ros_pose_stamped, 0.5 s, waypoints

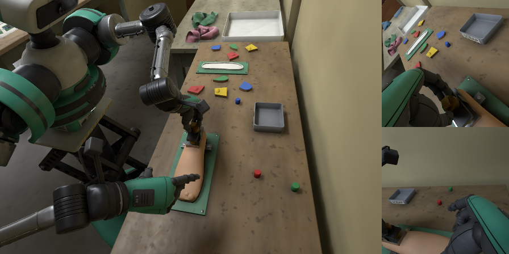R 469 -246 154, 2 77 -64, 100 -2 0, 72, tips 15 -12 123, 15 106 124, 6 43 75, -10 40 67, -21 39 59. L 471 -45 116, -3 -1 -100, -27 -96 2, 23, tips 10 -30 124, 23 -69 125, 6 -67 124, -10 -42 56, -22 -42 51. Base. Camera 626 -513 595, -23 68 -70, 97 22 -11
right_pose: {position: {x: 0.4694, y: -0.2457, z: 0.1538}, orientation: {x: -0.647, y: -0.635, z: -0.303, w: 0.296}}
right_gripper: {position: 0.0717}
right_thumb: {thumb_x: 0.0151, thumb_y: -0.0123, thumb_z: 0.1230}
right_index: {index_x: 0.0154, index_y: 0.1055, index_z: 0.1238}
right_middle: {middle_x: 0.0058, middle_y: 0.0432, middle_z: 0.0748}
right_ring: {ring_x: -0.0099, ring_y: 0.0397, ring_z: 0.0665}
right_little: {little_x: -0.0209, little_y: 0.0394, little_z: 0.0594}
left_pose: {position: {x: 0.4714, y: -0.0454, z: 0.1159}, orientation: {x: 0.991, y: -0.135, z: -0.013, w: 0.006}}
left_gripper: {position: 0.0230}
left_thumb: {thumb_x: 0.0101, thumb_y: -0.0300, thumb_z: 0.1236}
left_index: {index_x: 0.0234, index_y: -0.0692, index_z: 0.1249}
left_middle: {middle_x: 0.0062, middle_y: -0.0668, middle_z: 0.1244}
left_ring: {ring_x: -0.0095, ring_y: -0.0419, ring_z: 0.0563}
left_little: {little_x: -0.0220, little_y: -0.0419, little_z: 0.0510}
base: {forward: 0.0000, left: 0.0000, turn_left: 0.000}

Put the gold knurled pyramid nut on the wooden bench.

right_pose: {position: {x: 0.4702, y: -0.2451, z: 0.1539}, orientation: {x: -0.647, y: -0.635, z: -0.302, w: 0.296}}
right_thumb: {thumb_x: 0.0149, thumb_y: -0.0120, thumb_z: 0.1231}
right_index: {index_x: 0.0164, index_y: 0.1056, index_z: 0.1242}
right_middle: {middle_x: 0.0058, middle_y: 0.0432, middle_z: 0.0747}
right_ring: {ring_x: -0.0099, ring_y: 0.0397, ring_z: 0.0663}
right_little: {little_x: -0.0207, little_y: 0.0394, little_z: 0.0594}
left_pose: {position: {x: 0.4751, y: -0.0432, z: 0.1172}, orientation: {x: 0.819, y: -0.573, z: -0.008, w: 0.005}}
left_gripper: {position: 0.0391}
left_thumb: {thumb_x: 0.0126, thumb_y: -0.0191, thumb_z: 0.1240}
left_index: {index_x: 0.0235, index_y: -0.0757, index_z: 0.1248}
left_middle: {middle_x: 0.0062, middle_y: -0.0740, middle_z: 0.1243}
left_ring: {ring_x: -0.0096, ring_y: -0.0406, ring_z: 0.0596}
left_little: {little_x: -0.0217, little_y: -0.0408, little_z: 0.0539}
base: {forward: 0.0001, left: -0.0002, turn_left: 0.000}
